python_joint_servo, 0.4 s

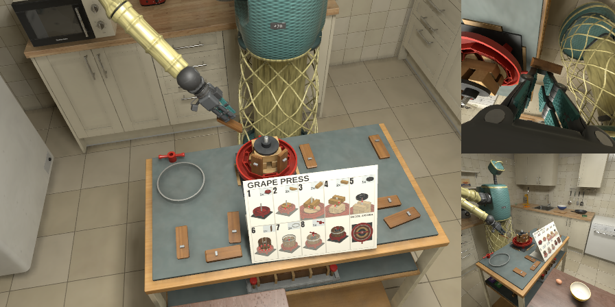R joints 131 52 19 133 -53 -23 114, 489 -184 1033, -7 55 -83, -99 -12 0, 15. Torso joints 816. Base. Camera 1598 35 2110, -64 -13 -76, -11 99 -8
arm.servo_j([2.286, 0.903, 0.324, 2.327, -0.918, -0.393, 1.990])
arm.gripper.move(0.015)
torso.move(0.816)
base.move(0.000, 0.000, 0.000)

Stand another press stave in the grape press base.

arm.servo_j([2.304, 0.752, 0.375, 2.340, -0.966, -0.497, 1.934])
arm.gripper.move(0.007)
torso.move(0.814)
